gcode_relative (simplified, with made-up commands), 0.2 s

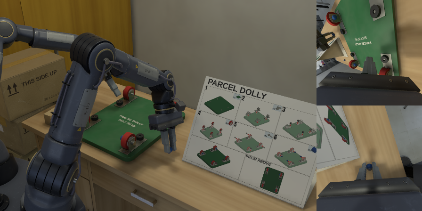R 425 -337 805, -22 -32 -92, -96 23 15, 17. L 557 7 848, -1 -65 -76, 36 71 -61, 0. Base. Camera -411 -912 1550, 70 52 -50, 59 -81 -2

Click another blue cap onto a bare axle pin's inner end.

T1 G91 G1 X29.5 Y47.6 Z2.2 A8.9 B-1.8 C0.8 S0.0
T2 G91 G1 X38.2 Y34.5 Z-3.5 A-0.3 B7.5 C8.9 S0.0
